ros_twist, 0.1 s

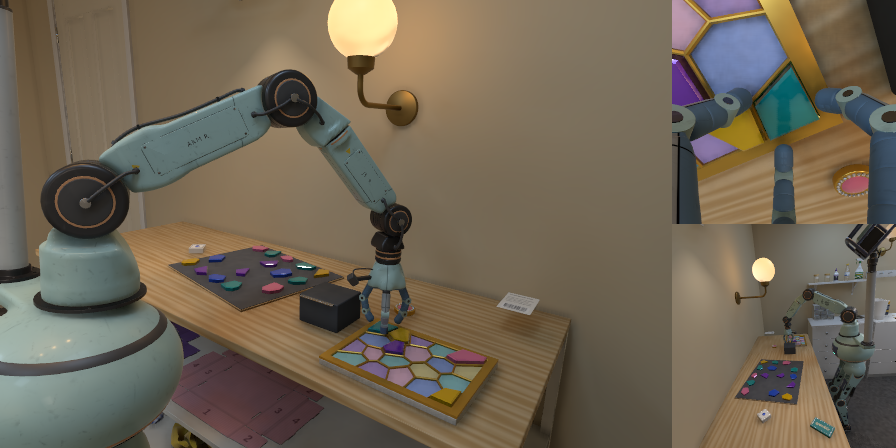R 502 -282 41, -1 1 -100, 87 49 0, 58, tips 0 -37 147, 32 18 146, -33 19 147. Base. Camera -320 -722 493, 79 57 -23, 59 -81 2

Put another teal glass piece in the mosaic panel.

twist: {linear: {x: 0.000, y: 0.007, z: 0.121}, angular: {x: 0.00, y: 0.00, z: 0.09}}
gripper: {position: 0.071}
thumb: {thumb_x: 0.000, thumb_y: -0.003, thumb_z: -0.010}
index: {index_x: 0.000, index_y: 0.000, index_z: 0.000}
middle: {middle_x: 0.000, middle_y: 0.000, middle_z: 0.000}
cmd_vel: {linear: {x: 0.000, y: 0.000}, angular: {z: 0.00}}
